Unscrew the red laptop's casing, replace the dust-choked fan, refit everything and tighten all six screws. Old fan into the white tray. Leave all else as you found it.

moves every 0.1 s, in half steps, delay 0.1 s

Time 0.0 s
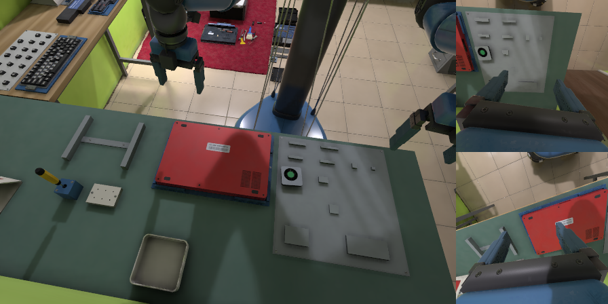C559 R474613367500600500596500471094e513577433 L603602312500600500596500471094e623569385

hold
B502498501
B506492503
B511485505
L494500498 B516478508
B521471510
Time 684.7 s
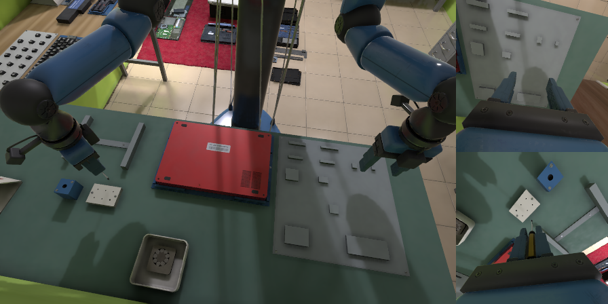C559 R421632313501600501433500574018e453570385 L595626313500600500599499485063e583583391

R471508482
R491500494497504501500
hold
hold
hold
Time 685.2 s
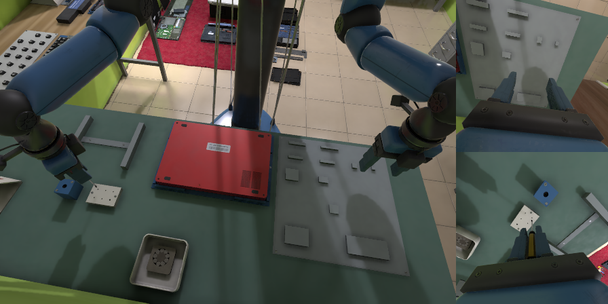C559 R417633310500600500437500577018e451568382 L595626313500600500599500485063e583583391

hold
hold
hold
R521478513500488500500
R543462528500476500500
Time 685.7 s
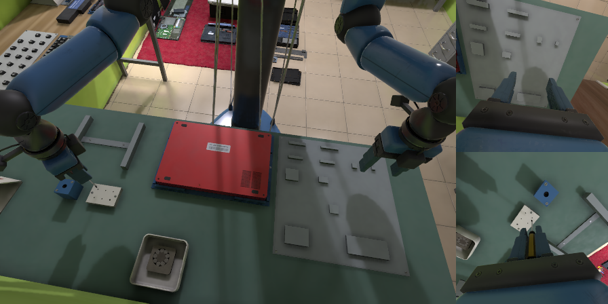C559 R417633310500600500435500576018e451568382 L595626313500600500599499485063e583583391

R566472544500472500500
R584490553503470499500
R591498558503470499500
R592500556501470498500
R594502557501468498500
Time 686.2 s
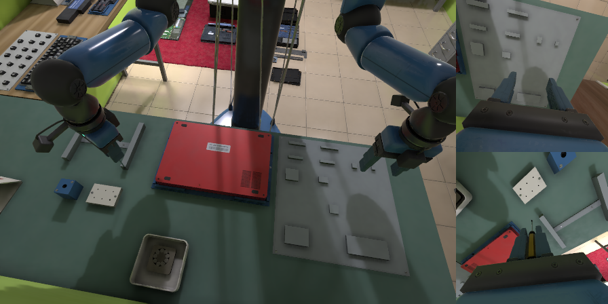C559 R440628325500600500416500554018e464580400 L595626313500600500599500485063e583583391

R593502559500468500500
R591500558500470500500
R591500558501470498500
R593500559501468498500
R591500558503468499500
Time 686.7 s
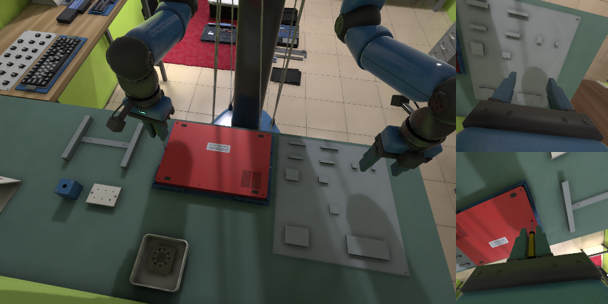C559 R463628339500600499404500529018e471584415 L595626313500600500599499485063e583583391

R592500556503470499500
R592500556501470498500
R591502558501470498500
R589506557501470498500
R576510548501474498500
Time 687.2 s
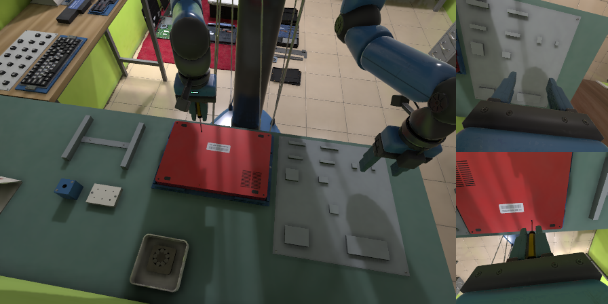C559 R490628356499600500400499498018e473586432 L595626313500600500599499485063e583583391

R559510536501480498500
R533506520501488498500
hold
hold
R500500500
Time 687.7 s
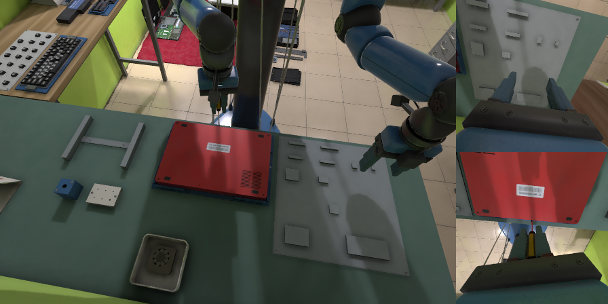C559 R498630361500600500401500488018e472586435 L595626313500600500599499485063e583583391

hold
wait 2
R501506498
R500512494
R500512496
R501508498
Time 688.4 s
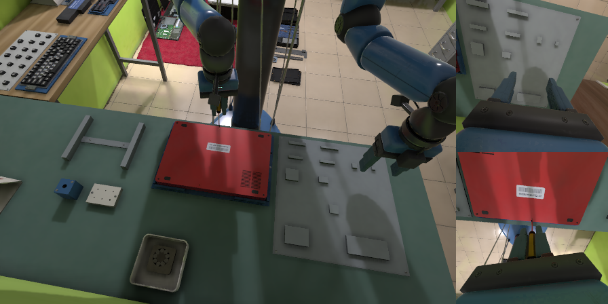C559 R498632360500600500401500488018e472586435 L595626313500600500599499485063e583583391

R500506500
R500504500
R499504502
hold
R500502500
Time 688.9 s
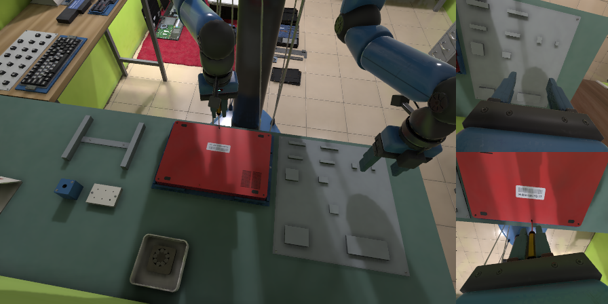C559 R498633361500600500401500488018e472586435 L595626313500600500599499485063e583583391

R500504500
hold
hold
R502498501
R503496499
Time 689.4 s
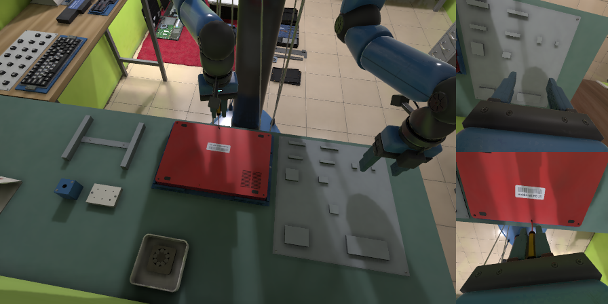C559 R498634361500600500401500488018e472586435 L595626313500600500599499485063e583583391

R501496498
R500496500
hold
R502500501
hold
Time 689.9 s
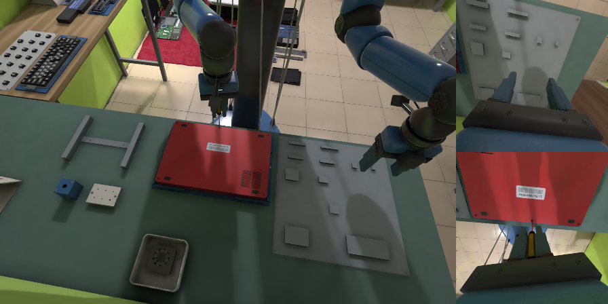C559 R499633360500600500401500488018e472586435 L595626313500600500599499485063e583583391

R500502500
R500504500
R500504500
hold
hold
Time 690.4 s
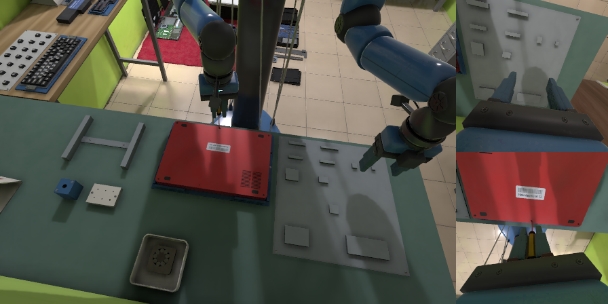C559 R498634360499600500401499488018e472586435 L595626313500600500599499485063e583583391

hold
R502500501
R502498501
R502496501
R500494500
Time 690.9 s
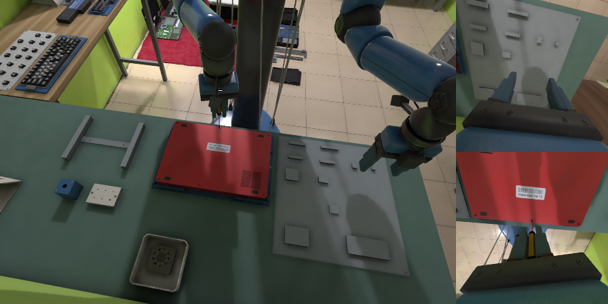C559 R499633360500600500401500488018e472586435 L595626313500600500599500485063e583583391

R500490500
R500488500
hold
hold
hold
